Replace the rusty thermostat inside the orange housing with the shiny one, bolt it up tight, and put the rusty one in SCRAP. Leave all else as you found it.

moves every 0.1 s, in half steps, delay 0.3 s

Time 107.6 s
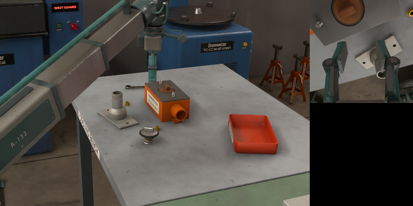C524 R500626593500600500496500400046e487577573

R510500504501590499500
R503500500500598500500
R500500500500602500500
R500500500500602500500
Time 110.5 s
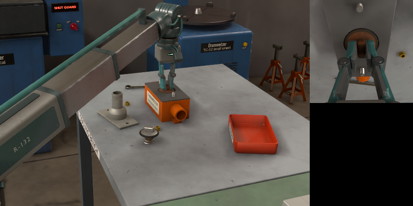C524 R510637598500600500406500465013e496586577

R500458500
R500430500500496500500
R511418492500488500500
R531424477500478500500
R554442458500470500500
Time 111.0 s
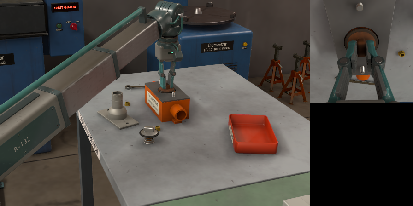C524 R510634598500600500406500465013e496583577

R574464441500462500500
R588486430500458500500
R596500427500458500500
R596510427499458499500
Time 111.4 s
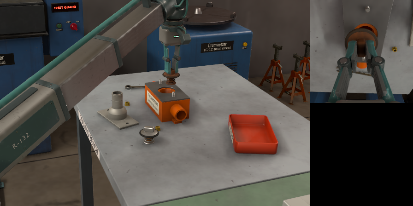C524 R514620594500600500411500454013e501571575

R595516425499458499500
R594522427499456499500
R594526427500456500500
R594528427500456500500
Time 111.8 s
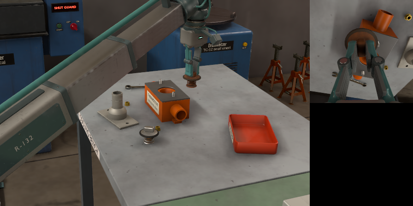C524 R531619581500600500426500433013e515570563

R592530428500458500500
R592530428500458500500
R592534428499458499500
R588534432499460499500
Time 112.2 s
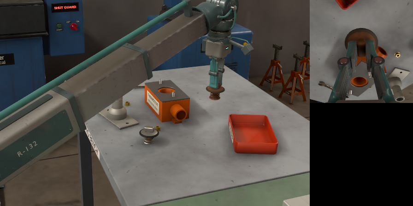C524 R548624568500600500447500415013e531574551

R577530441501464499500
R554522458501472499500
R530512476
hold
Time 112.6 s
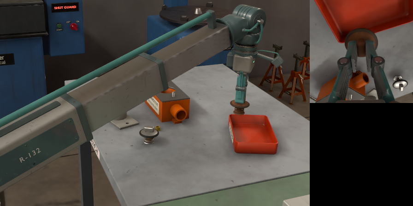C524 R564630555500600500471499404013e545579540

hold
hold
R499524501
R499550501
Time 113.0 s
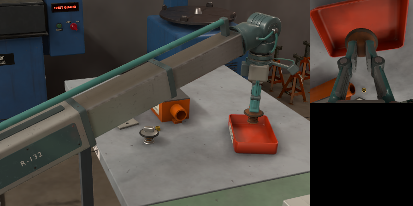C524 R572633549500600500483500401013e552582535

R499564501
R501558501
R500544500
R500528500
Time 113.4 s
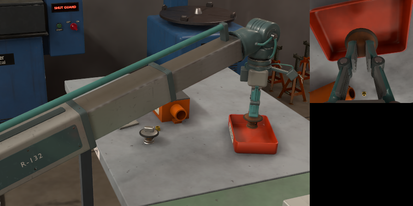C524 R571638549500600500483500402013e551585535

R500514500
R500506500
hold
hold
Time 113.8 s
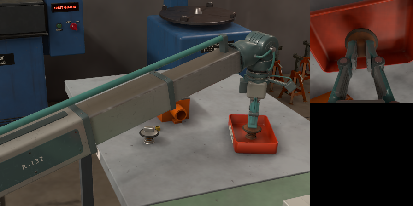C524 R572646549500600500483500402013e551593535

R500504500500500500523
hold
hold
hold
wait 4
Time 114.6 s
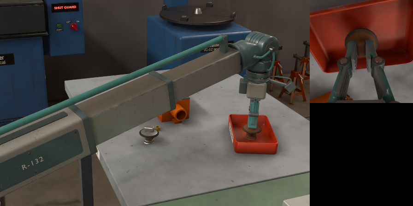C524 R572646549500600500483500402013e551594535

hold
hold
R497484500
R494456500
R475434497
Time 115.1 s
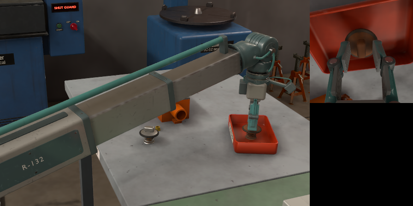C524 R572646549500600500483500402036e551594535

R442430493
R408442490
R387456488
R377470487
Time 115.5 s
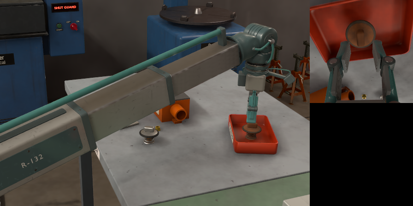C524 R569638549500600500483500402036e550588535

R373480485
R370486485
R370492485
R371498487
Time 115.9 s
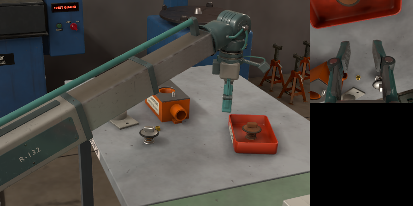C524 R549631547501600500483500402036e532581532

R373502485
R371506487
R373512485
R383520487
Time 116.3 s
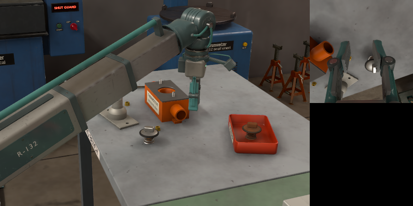C524 R525629545501600500483500402036e510580529

R402528490
R434526493
R466516497
hold
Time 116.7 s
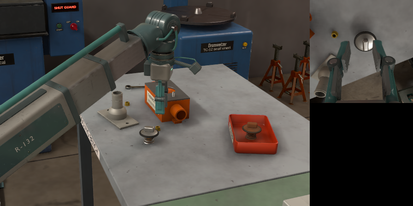C524 R503632542501600500483500402036e489583525

hold
hold
R501526501499498501500
R501550501499494501500
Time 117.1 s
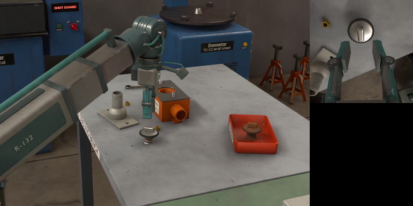C524 R496635542501600500483500402036e481586524

R501558501500494500500
R500548500
R500534500500498500500
R500526500
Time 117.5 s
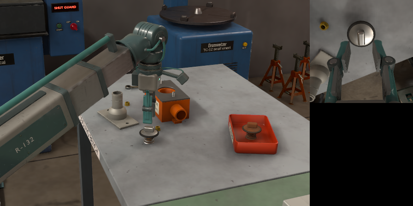C524 R497640542500600500485500401036e481589524

hold
R500506500
hold
hold
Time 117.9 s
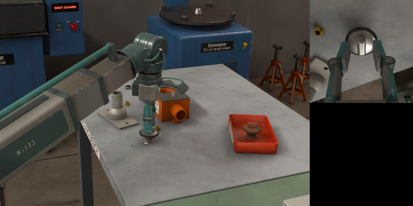C524 R497646542500600500486499401036e481595524

R500500500500500500464
hold
hold
hold
hold
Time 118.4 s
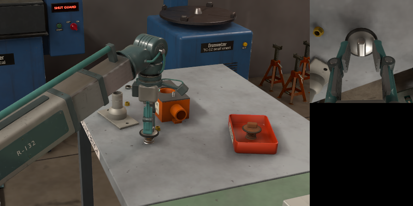C524 R497647542500600500486500401035e481596524

hold
hold
hold
R500484506500496500500
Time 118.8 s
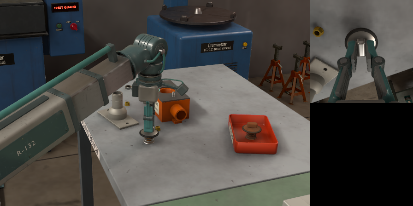C524 R497647542500600500486500401013e481596524

R501454513500490500500
R506428531500480500500
R514414557500470500500
R520420582500464500500
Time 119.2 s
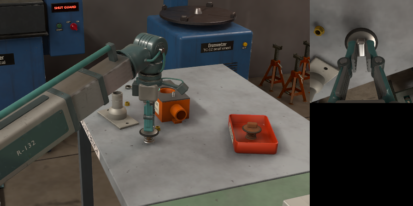C524 R497645542500600500487500401013e481595524

R524428598500460500500
R524440606500460500500
R525448610500460500500
R525458616501462501500
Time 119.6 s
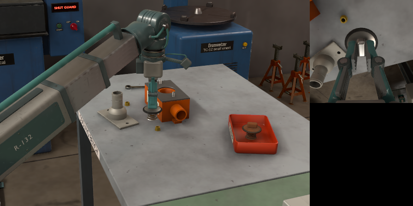C524 R499631553500600499506499400013e484583533

R526466620501462501500
R528478619503462500500
R528492619501460499500
R524512603501464499500
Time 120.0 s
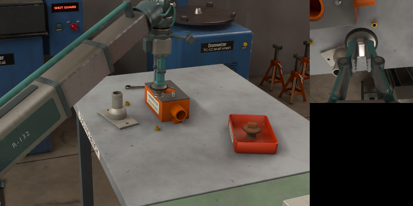C524 R504622574500600499530499405013e489574552

R517532576500470500500
R508538545500478500500
hold
R501508504
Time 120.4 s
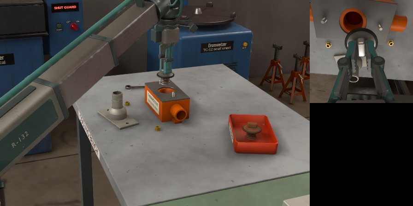C524 R509621594500600500552500415013e495571572

hold
hold
hold
R500524500
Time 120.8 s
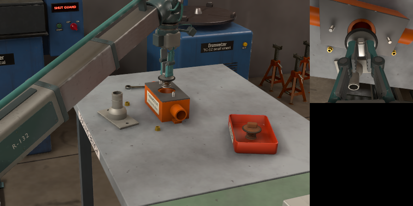C524 R510625598500600500558500419013e496575578

R500548500
R500556500
R500546500
R500530500
R500524500
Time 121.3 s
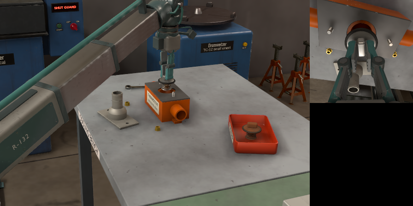C524 R510629598500600500558500419013e496579578

R500514500
R500506500
hold
hold
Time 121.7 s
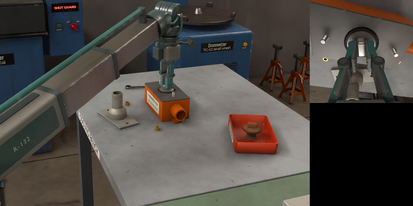C524 R510636598500600500558500419013e496585578

R500504500500500500532
hold
hold
hold
hold
